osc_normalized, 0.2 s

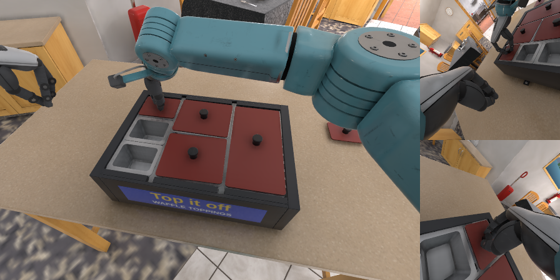R 586 133 124, -1 1 -100, 92 40 0, 11, tips 16 33 123, 21 60 125, 4 58 125. L 516 351 186, 0 0 -100, -82 57 0, 0, tips 10 -45 122, 22 -48 125, 4 -54 127. Base. Head 0 50. Camera 182 0 457, 64 0 -77, 0 -100 0

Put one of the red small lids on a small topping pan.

[0.000, 0.000, 0.008, 0.000, 0.000, 0.000, 0.76, 0.000, -0.044, 0.012, 0.000, 0.037, 0.012, 0.000, 0.019, 0.006, 0.000, 0.000, 0.000, 0.000, 0.000, 0.000, 1.00, 0.000, 0.000, 0.000, 0.000, 0.000, 0.000, 0.000, 0.000, 0.000, 0.000, 0.000, 0.000, 0.000, 0.000]
